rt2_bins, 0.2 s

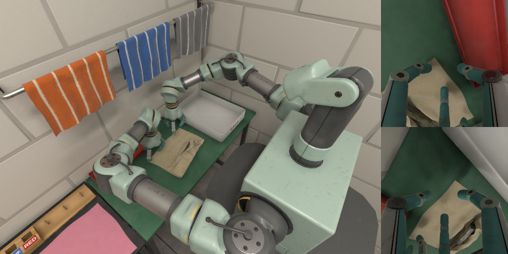R 593 -148 865, 2 0 -100, -98 -20 -2, 58, tips 0 -37 147, 32 18 147, -32 18 147. L 576 32 859, 16 2 -99, 98 11 16, 56, tips 0 36 147, 31 -18 147, -31 -18 147. Base. Camera 49 362 1625, 45 -53 -72, -78 -62 -3

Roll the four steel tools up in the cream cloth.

0 131 129 123 129 125 108 152 128 128 128 128 128 128 128 128 128 130 127 126 127 127 136 154 128 128 128 128 128 128 128 128 128 128 128 128
